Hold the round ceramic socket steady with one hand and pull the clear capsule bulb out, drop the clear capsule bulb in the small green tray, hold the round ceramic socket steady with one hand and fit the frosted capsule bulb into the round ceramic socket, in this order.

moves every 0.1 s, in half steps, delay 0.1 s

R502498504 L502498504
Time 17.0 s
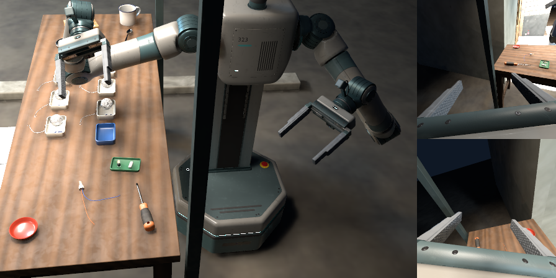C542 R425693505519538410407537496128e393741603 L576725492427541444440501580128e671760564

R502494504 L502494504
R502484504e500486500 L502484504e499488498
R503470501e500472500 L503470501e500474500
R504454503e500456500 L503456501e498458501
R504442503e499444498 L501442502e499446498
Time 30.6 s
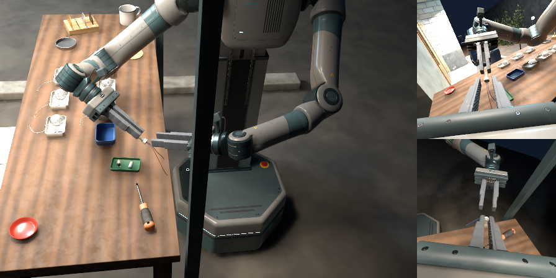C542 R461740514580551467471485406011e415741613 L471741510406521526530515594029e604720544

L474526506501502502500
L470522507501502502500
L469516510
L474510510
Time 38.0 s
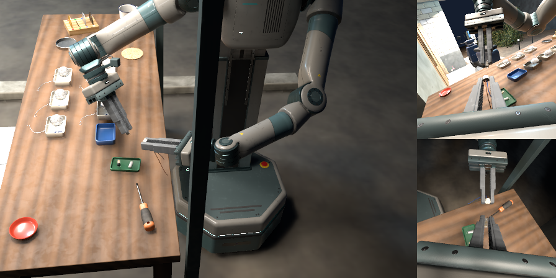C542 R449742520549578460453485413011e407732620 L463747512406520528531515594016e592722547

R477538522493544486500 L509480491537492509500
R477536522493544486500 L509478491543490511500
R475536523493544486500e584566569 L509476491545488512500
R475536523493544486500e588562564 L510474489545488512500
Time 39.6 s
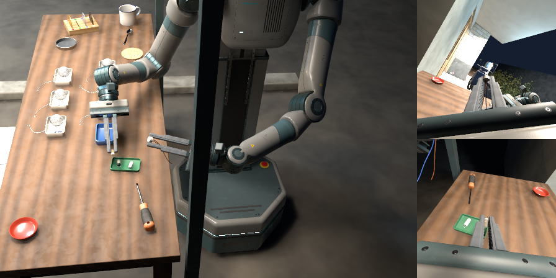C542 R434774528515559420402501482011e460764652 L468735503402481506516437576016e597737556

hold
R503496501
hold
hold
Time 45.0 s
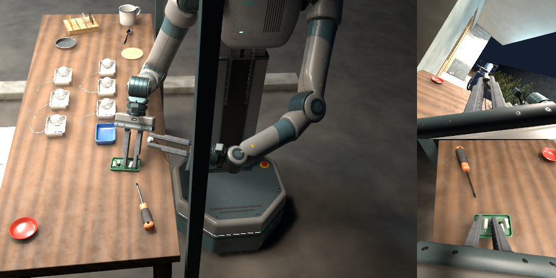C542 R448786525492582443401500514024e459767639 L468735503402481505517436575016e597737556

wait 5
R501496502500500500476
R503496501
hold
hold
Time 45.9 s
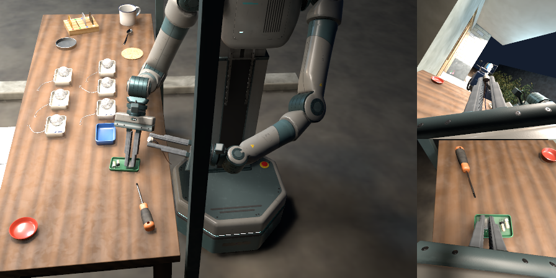C542 R448786524492582443401500514011e458767639 L468735503402481505517436575016e597737556

hold
hold
hold
R502494504 L503494501507498501500
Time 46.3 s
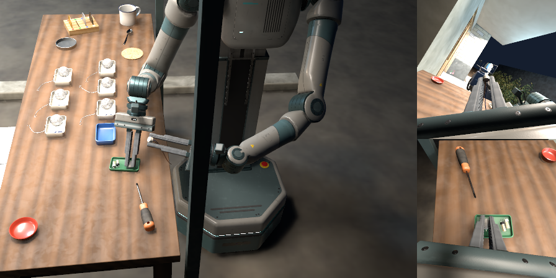C542 R449786524492582443401500514011e459767639 L468735503402481505517436575016e597737556

R502490504 L505490496515496504500
R502480504 L507484492528494507500
R501468502 L509480487537490509500
R504442494499502498500 L511478486543490511500
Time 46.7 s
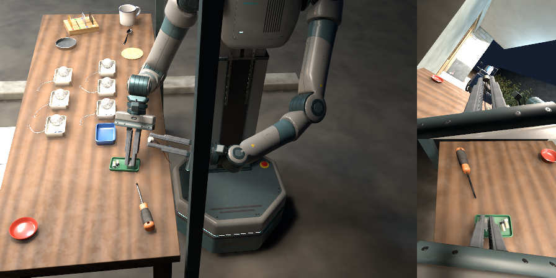C542 R449784525492582443401500514011e458767639 L468733502402478501516429569016e597738557

R507420486499504494500 L513480485545488512500
R514410469499508485500e464498406 L513482485545488512500
R518412454500510476500e444486396 L513482485545488512500
R524422442499512470500e430474398 L511482486545488512500
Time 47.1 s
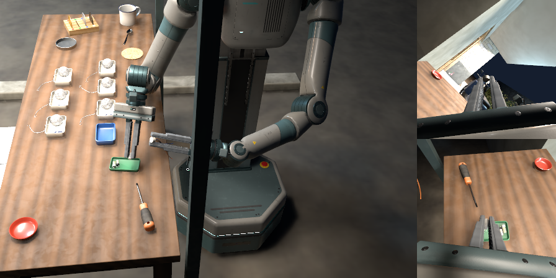C542 R450772521494582443402505517011e454767630 L470730499404474488517415549016e600742560

R524428438497514466500e421462409 L511482486545488512500
R525434437497516466500e424458419 L511482486545488512500
R525438437497516466500e428454428 L511484486545490512500
R526440439497514466500e433452434 L511484486545490512500
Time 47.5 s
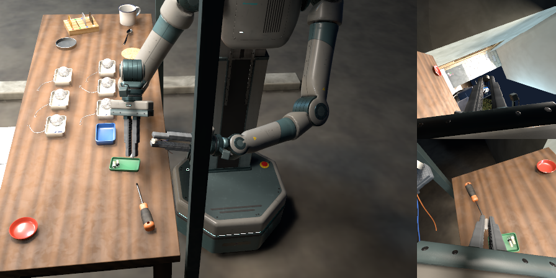C542 R453760511504581442406523525011e442762614 L471728496407473475520406526016e603745563

R526442439497514466500e451460435 L511484486543490511500
R526440439497514466500e459462437 L511486486545488510500
R525440437497516466500e474472437 L514486487545488510500
R525440437495516467500 L514486487545488512500
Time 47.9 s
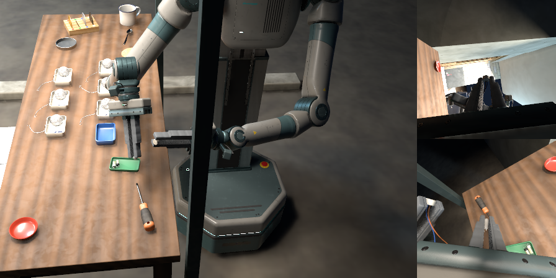C542 R457751500515579440415541533011e433755603 L473726493411476462525403502016e604747565

R525440437495516467500 L514486487545488512500
R525440437495516467500 L511484486545488512500
R524440438497516466500 L511484486545488510500
R524438438495514467500 L512486488543490511500
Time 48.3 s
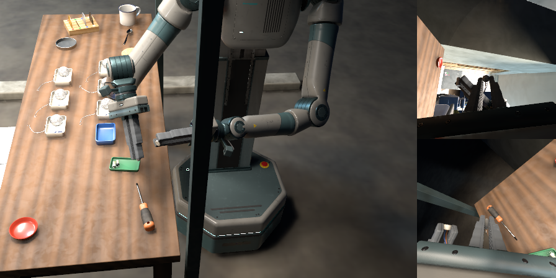C542 R461741489524574437428557539011e433752591 L475724491415482451532408478016e605749567

R524438438495514467500 L511488490540490510500
R526438439495516467500 L510490493533492509500
R529440444495516467500 L506492495522494505500
R532446460497514470500 L505494497512496503500
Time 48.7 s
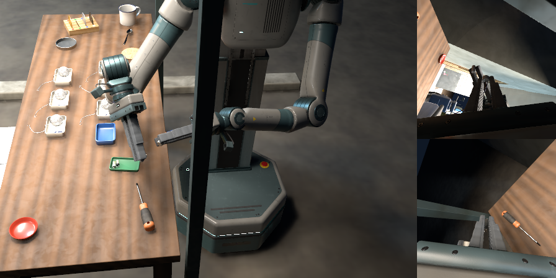C542 R465731478532567433445571544011e439751579 L476722489419490443538417460016e603749568

R535456481497512475500
R533472509499508483500
R529488528
R523500534498502496500
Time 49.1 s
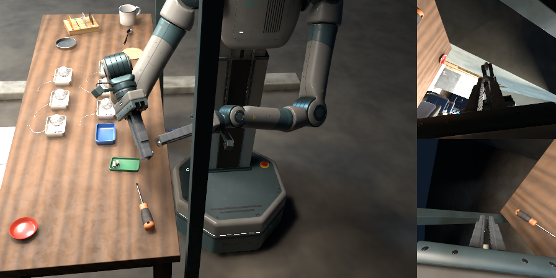C542 R471725475537561430458578546011e445751572 L476722488419492441539419458016e603750568

R516502528
hold
hold
hold
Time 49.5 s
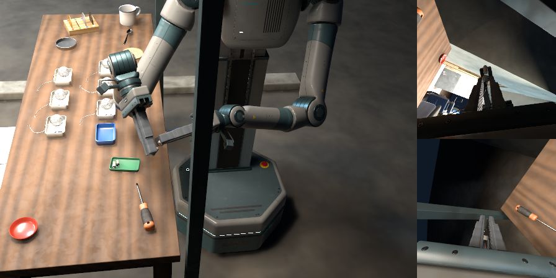C542 R473725479537560429459579546011e446754575 L476722488419491441539418458016e603750568

hold
R502498504
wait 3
R504498505499498498500
R505496506498496496500
R506496508e510506502
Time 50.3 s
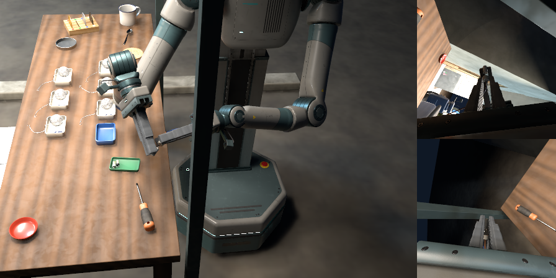C542 R473725479538560429459579545011e446754575 L476722488419491441539418458016e603750568

R506496508496496497500
R506496508
R505496506
R505496506
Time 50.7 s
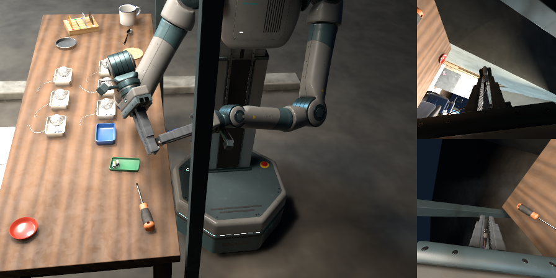C542 R474725480540558429459580543011e448755576 L476722488419491441539418458016e603749568

R505496506
R503496507
R503496507500498500500
R504496509
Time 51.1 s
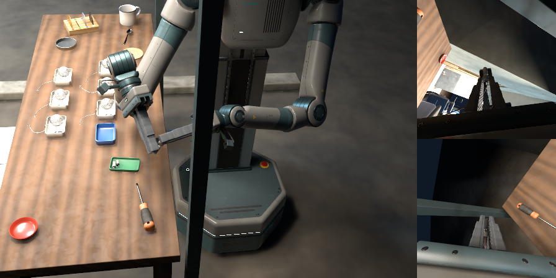C542 R474725480540558429459580543011e448755577 L476722488419491441539418458016e603750568

R506496508
R507494510
R507494510
R508494512
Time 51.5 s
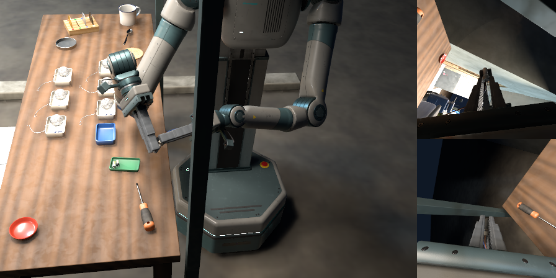C542 R474725481540558429459581543011e448755577 L476722488419491442539418458016e603750568

R508496512
R508496512e492500506
R508496512e482496509
R506494513e473492513
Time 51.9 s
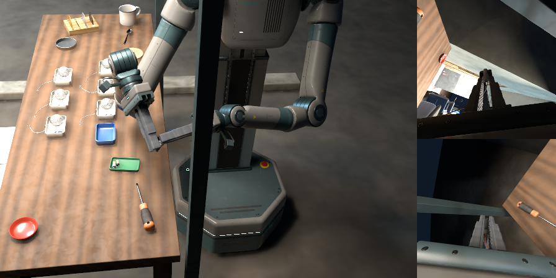C542 R475725482540558429459581543011e447755577 L477722489419491442539418458016e603750568

R506494513e471490514
R508496512e480492509
Re489496505
R503498501500498500500e505502496 L503496501500500500500
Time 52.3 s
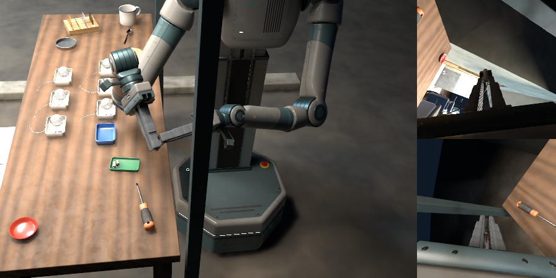C542 R475724483539558429459580543011e443754579 L477722489419491442539418458016e603750568

hold
L501496502
R501496502500500500500
hold
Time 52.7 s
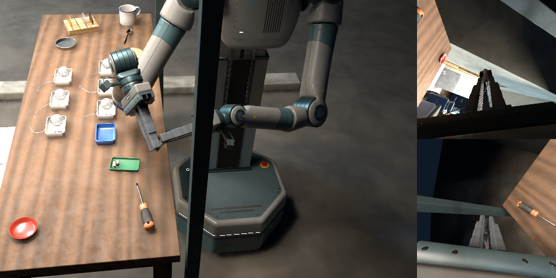C542 R475724482540558429459581543011e444754579 L477722489419491442539418457016e603750568

hold
R502498504
hold
hold
R503498501
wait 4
R501498502
hold
R501498502500500500500
hold
hold
R503498501500500500500 L502496504498500501524
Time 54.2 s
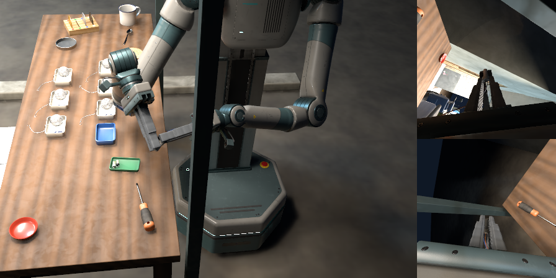C542 R475724482540558429459581543011e444754579 L477722489419491442539418457016e603750568

hold
hold
L503498501500500500500
hold
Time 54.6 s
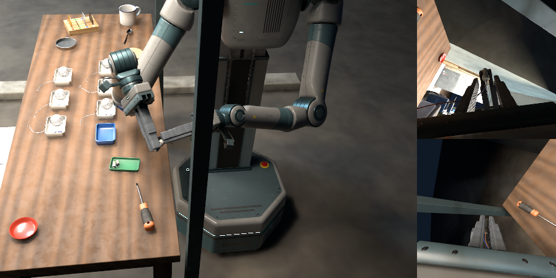C542 R475725482540558429459581543011e444754579 L476721489419491442540418458040e603750568

hold
L505498506
L515498513
L529496524
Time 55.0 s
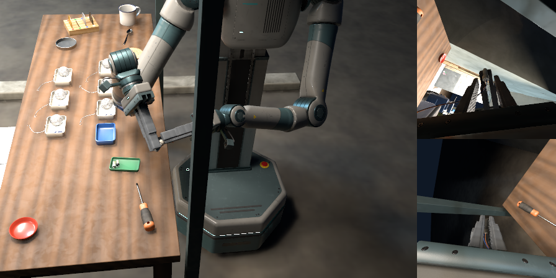C542 R475725482540558429459581543011e444754579 L477722489419491442539418458040e603750568

L550494536
R498498496 L567494548
R492502484 L578494556
R475510474500498504500 L577494559
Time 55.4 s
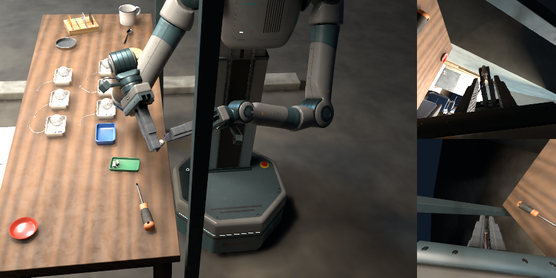C542 R475725482540558429459581543011e444754579 L485721495419491442539418458040e610752570

R449524476501492515500 L570492555
R424534490499486527500 L559494545
R411540509499480536500 L542496533
R408538526499478540500 L528496522
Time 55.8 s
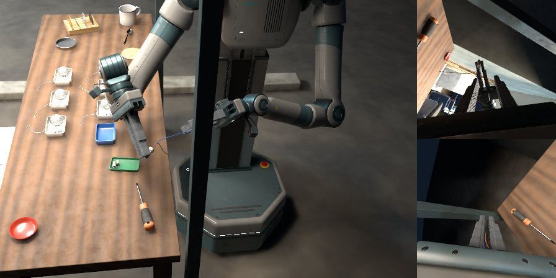C542 R466729478539562432450576541011e439751579 L496720503419491442539418458040e622756576

R411538536501478544500
R412536539501478544500e437468550
R412536539501478544500e443470552
R412534539501476544500e447470552
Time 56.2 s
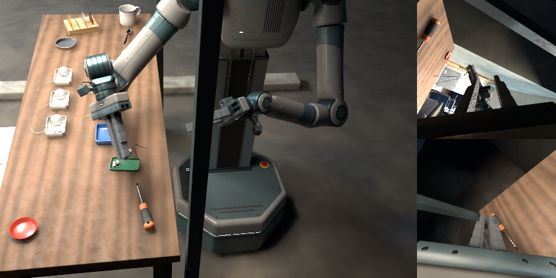C542 R451736483531571436428561533011e427746588 L499720505419491442539418458040e626757577

R412536539501476544500
R412534538499476545500
R413536537499478545500
R413540535499478545500
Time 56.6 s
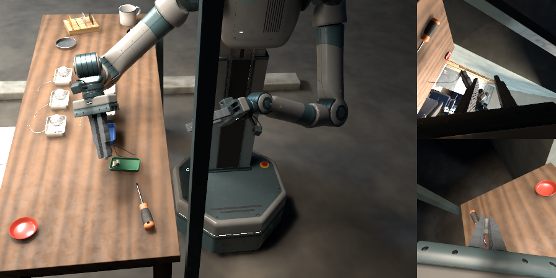C542 R436742490521577440411540521011e418741597 L499720505419491442539418458040e626756578

R412546533501478544500
R410556529501478544500
R409570523501478544500
R420588509500480538500
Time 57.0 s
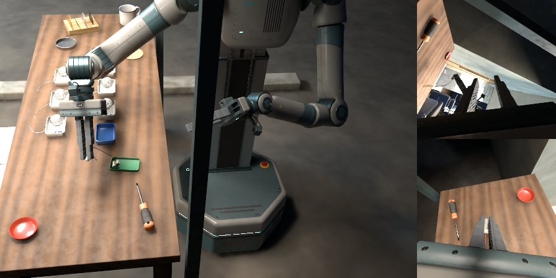C542 R420751495508581442402516509011e412737607 L499720505419491442539418458040e626756578

R441606488499486527500e512518521
R467614472499492516500e526532499
R486610462e534538484
R498592463
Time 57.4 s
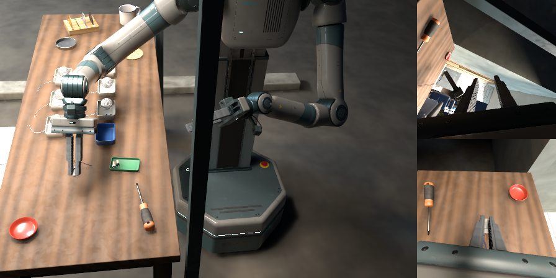C542 R410769493501582443400501500011e413738612 L499720505419491442539418458040e626756577

R502566472
R504538485
R504516494
hold
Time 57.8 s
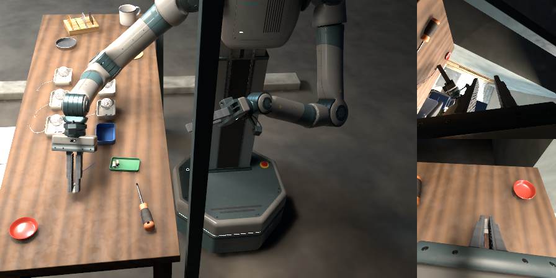C542 R410780488500582442400500500011e417742610 L499720505419491442539418458040e626756577

hold
hold
R502502499
R502506499
R501514497
